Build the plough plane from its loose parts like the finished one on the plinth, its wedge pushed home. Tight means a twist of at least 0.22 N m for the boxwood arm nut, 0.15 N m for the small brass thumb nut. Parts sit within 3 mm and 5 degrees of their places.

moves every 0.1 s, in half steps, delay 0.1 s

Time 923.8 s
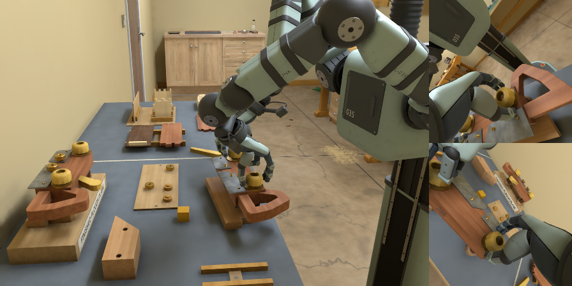C522 R514597479500600500406500467048t512509604i520569605m506570605r491534555e550487516 L523598441500600501414501449048t512491604i520431605m505430605r492466555e554508409

R504498502502418500500 L506498500500420500500
R502498500500416500500 L504498500500418500500
R502498498500406500500 L504500498500408500500e537498422
R502500498500396502500 L504500500502398500500
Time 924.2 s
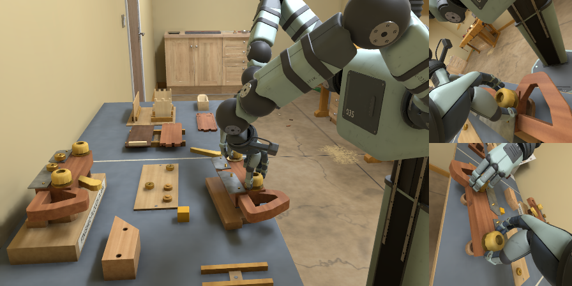C522 R514597479501600500443501418048t512509604i520569605m506570605r491534555e545497545 L524598442500600500459500409048t512491604i520431605m505430605r492466555e559507392

R502500498500390502500 L502498498502392500500
R502498498502388500500 L502498498500390500500
R502500500502388500500 L502498500500388500500
R504500500500390500500 L502498500500390500500
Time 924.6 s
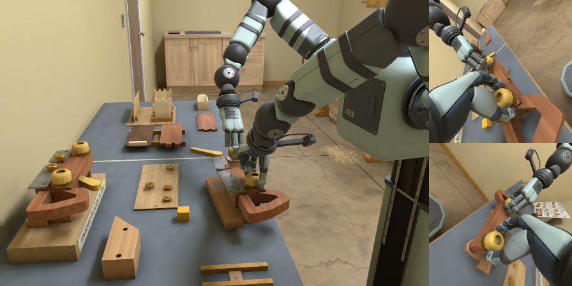C522 R514597479500600501520501402048t512509604i520569605m506570605r491534555e540504549 L524598441501600500538500407048t512491604i520431605m505430605r492466555e569504379

R504500500500398500500 L500496500500398502500
R504500500500406498500 L500496502500406502500
R504500500502410498500 L502496502500410500500
R504500500502414500500 L502496502500412500500
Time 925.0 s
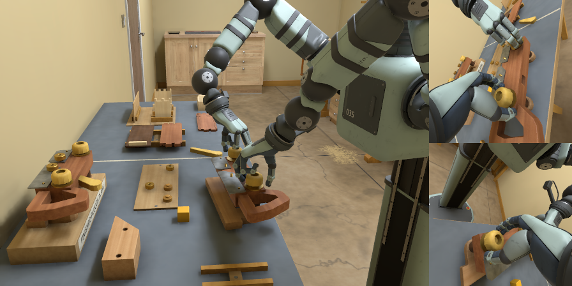C522 R514597479500600500581500442048t512509604i520569605m506570605r491534555e533504532 L524598441500600500590500457048t512491604i520431605m505430605r492466555e571496389

R504498500500414500500 L502498502500414502500e489482618
R504500500500410500500 L502498502502410502500
R502502498500406500500t500501500 L502498500502402500500t500499500i500501500e493506612
R502500498500412500500t500504500i500496500m500496500 L502496498500408500500t500496500i500504500m500504500
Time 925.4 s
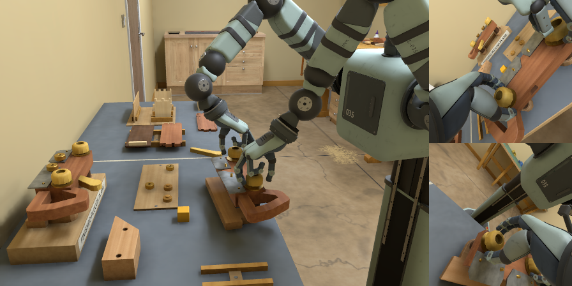C522 R514597479500600500600500505048t512509604i520569605m506570605r491534555e534503509 L524598441500600500598500521048t512491604i520431605m505430605r492466555e570491415

R504498498502426500500t500508500i500493500m500493500 L504498500500424500500t500492500i500507500m500507500e477524547
R504498500502452500500t500510500i500495500m500490500e533506428 L504498500500450502500t500495500i500505500m500510500
R502500500500480500500t500504500i500495500m500495500 Lt500496500i499499500m500499500
Rt500499500i500499500 L502498500500496500500t501500500i499500500m500499500
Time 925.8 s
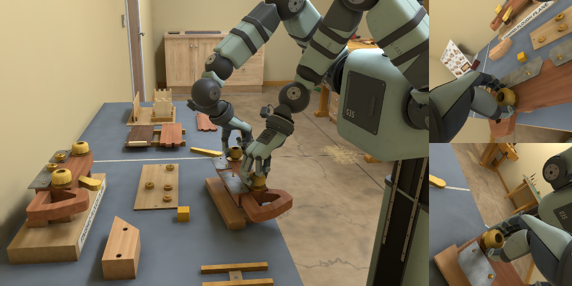C522 R514597479500600501587500549035t512516605i520564605m506562606r491534555e542502488 L525597441500600500577500564037t512486604i520436605m505437605r492466555e567495428

Rt501505499i499496499m500498499r500500499 Lt501493499i499504500m500502499r500500499
Rt501513498i499493499m500495498r500500497 L500500500t501486497i500508499m500507498r500500498
Rt501517496i499492498m499493497 Lt501483497i500508499m500508498r500500497
R502498498500510500500i499492499 L500500500500510500500
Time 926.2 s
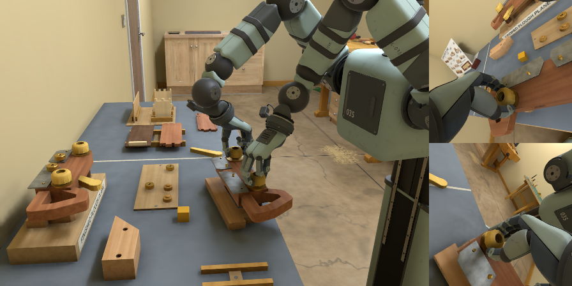C522 R514597479500600500587500549033t512516604i520563605m505561605r491534553e543503487 L525597441500600500576500564034t513484604i520438605m505437604r492466554e567495428

R502498500500550500500t501517496i499490498m500492498r500500498 L502500500500550500500t501483497i499508499m500508499r500500498
R502498502500588500500r500500498 L502502500500588500500r500500498e501488414
R502498502500598500500r500500498 L504502502500598500500r500500498
R502498500500592502500t503516496r500500498 L504502502500594500500r500500498
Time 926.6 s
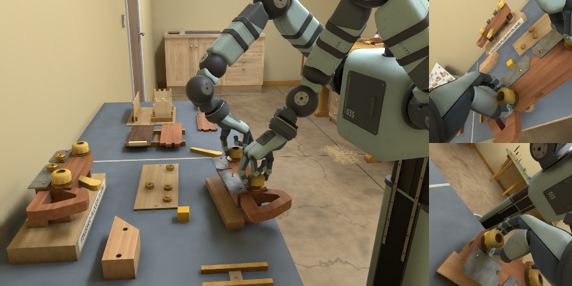C522 R514597479500600500600500508032t511517604i520562605m505561605r491534551e536502500 L524597441500600500597500526033t513483604i520438605m505438605r492466551e568493420

R502498500500588502500 L504504502502590500500
R504496500500586500500r500501498 L504504500502586500500r500499498
R502496500498586500500 L504506500500586500500e512546378
R502496500498594502500 L504506500500594498500e512544407
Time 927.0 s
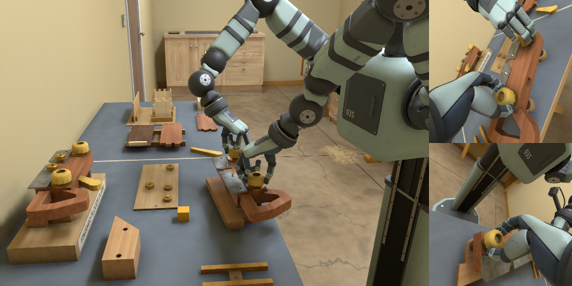C522 R514597479500600501584500445032t512516604i520562605m505560605r491535549e533503523 L524597441500600500592500462033t512483604i520438605m505438605r492466549e569497391

R502496500500602502500t503517496r500501498 L502506502500604498500
R502496500500606500500 L502506500500610500500t502483496r500499499
R502496500500608500500 L502506500502612500500
R502496500500610502500 L502506500500612500500
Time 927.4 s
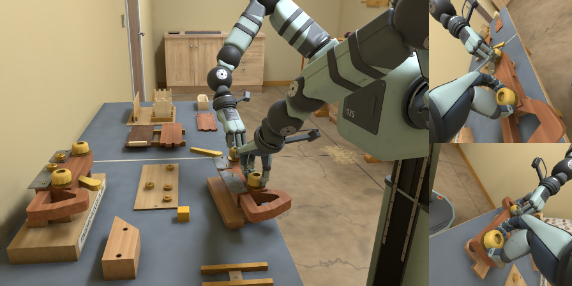C522 R514597479500600501522501403032t512516604i520561605m505560605r491536547e538502542 L524597441499600500541500409033t513484605i520438605m505439605r492465548e571505376

R502496498500610502500 L502506500500612500500
R500496498498604502500 L502506500500608498500
R500496498498598502500 L500504498498602498500
R500496496500592502500 L500504498498594500500
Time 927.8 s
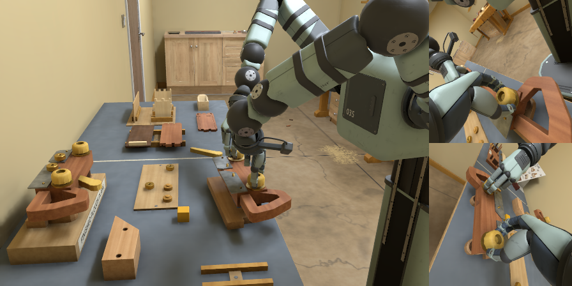C522 R514597480500600500446500416032t511516604i520561605m505559605r491536547e545497545 L524598442499600501463500407033t515484604i520438605m505439605r492464547e562508384

R502496496500586500500 L500504498500586500500
R502496496500580500500 L502504498500582500500t497483496m500505498r500499499
R500498496502580502500 L502502500498580500500
R500498496502582502500e547488353 L502502500496582500500
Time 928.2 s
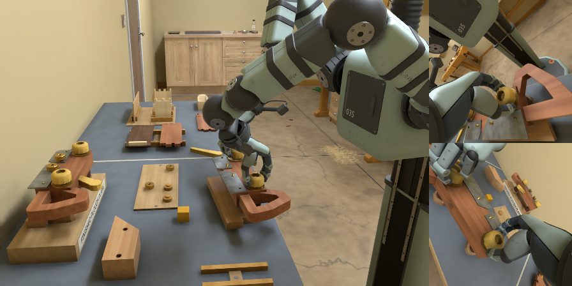C522 R514597480501600500407500464032t511516604i520561605m505560605r491536547e550488522 L524598441499600501415500447033t515483604i520438605m505439605r491464547e555508401

R500498496502580502500t503513498i499495499m500496499e531506392 L500502500498582500500t499488498i499506499m500505499
R500498496500574500500t501504500i500499500m500499500e513514427 L500500502498574500500t500497500i500502500m500502500
R500498498500560500500t500499500i500501500m500500499e495516458 L500500504498560500500t501501500i500499500m500501500
R500498498502534502500t501499500m500500499 L500500502498534500500m500499500
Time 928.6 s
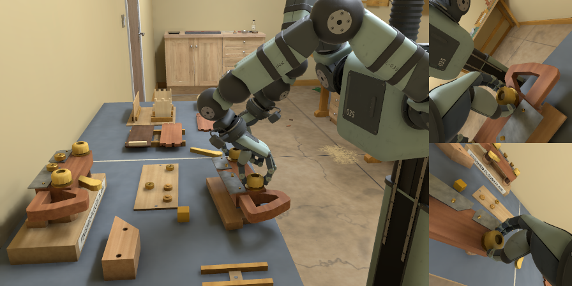C522 R514597479500600500402500519034t510515604i520562605m505561605r491536547e557487498 L524598441500600501400500501034t514484605i520437606m505438605r491463546e554508421

R502500498502512500500i500501500m500501500 L502500500498512500500t500501500
Rt501500500i500501500 Lt500501500i500500499m500499500
Rt501497500i500503500m500503500 Lt500504500i500498500m500497500
Rt502494500i500507500m500509500r500499503 Lt499507500i500494500m500494500r500502503
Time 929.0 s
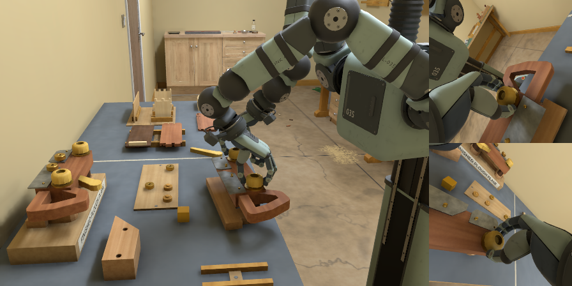C522 R514597479500600500404500528037t510513604i520563605m505562605r491536547e556488495 L524599441500600501401500511037t515486605i520435605m505437605r491463546e554508427

Ri500506500m500508500r500499504 Lt499505500i500495500r500501504
Rt501498500m500505500r500500505 Lt499503500r500500505
R502498500500496500500t501500500m500501500r500499505 L502498500500496500500t499500500i500499500r500501505
R502498500500462500500r500499504e482498539 L502500500500468500500t499500500i500501500m500499500r500501504
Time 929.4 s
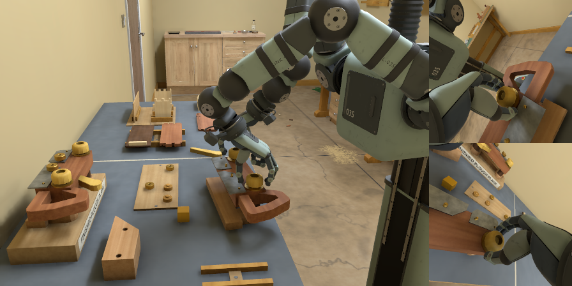C522 R514597479500600500404500528048t512508604i520569605m506570605r491535551e556488495 L524599441500600500401500510048t514491605i520430605m505431605r492465551e554508427

R504498498500424500500r500499503 L504502498500438500500i500501500r500501503
R504498498500412500500 L504502498500426500500r500501502
R504498500500416500500 L502500500500430500500
R504498500500418500500 L502498500500434500500e505506414
